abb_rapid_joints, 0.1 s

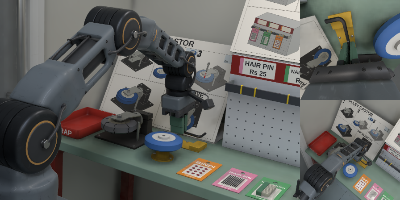R joints -2 54 62 -3 59 -88, 668 14 873, 9 -4 -100, -100 -2 -9, 6. Torso joints 460. Camera -504 -614 1342, 81 51 -28, 54 -84 6
MoveAbsJ [-2.1,54.3,62.2,-2.8,58.6,-87.5], vmax, fine, tool0;
g_MoveTo 5.9;
Set_torso [460.0];

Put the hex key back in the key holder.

MoveAbsJ [-2.1,54.4,62.4,-2.9,58.2,-87.4], vmax, fine, tool0;
g_MoveTo 0.0;
